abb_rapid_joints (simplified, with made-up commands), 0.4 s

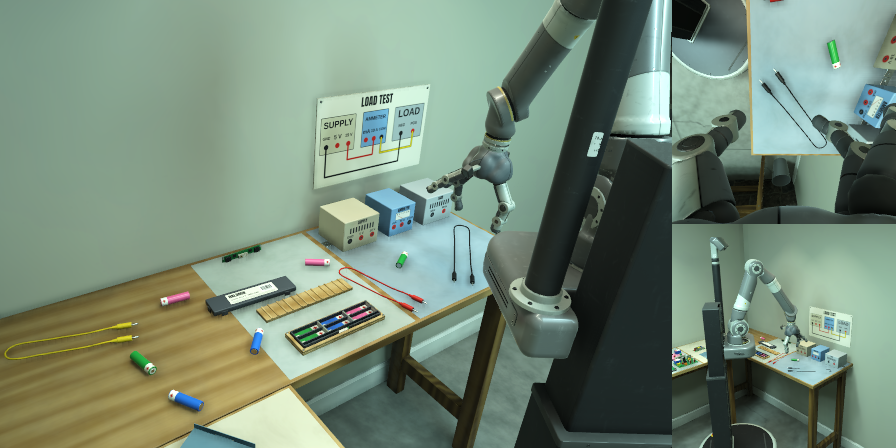R joints -13 13 1 133 -5 33 -36, 445 106 188, 7 5 -100, 78 62 9, 92, tips 0 -65 176, 30 125 157, 0 50 178, -30 125 157. Torso joints 835. Base. Camera -712 508 753, 88 -5 -47, -2 -100 6
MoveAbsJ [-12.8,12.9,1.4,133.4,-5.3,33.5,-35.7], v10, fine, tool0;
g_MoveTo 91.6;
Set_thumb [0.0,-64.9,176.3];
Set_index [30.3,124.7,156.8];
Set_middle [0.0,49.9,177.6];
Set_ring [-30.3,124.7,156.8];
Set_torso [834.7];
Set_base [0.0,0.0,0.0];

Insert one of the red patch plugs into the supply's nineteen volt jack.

MoveAbsJ [-30.0,15.4,-4.4,138.5,-5.9,23.9,4.4], v300, fine, tool0;
g_MoveTo 59.3;
Set_thumb [0.0,-50.0,176.2];
Set_index [30.3,124.2,157.3];
Set_middle [0.0,30.2,160.5];
Set_ring [-30.3,124.2,157.3];
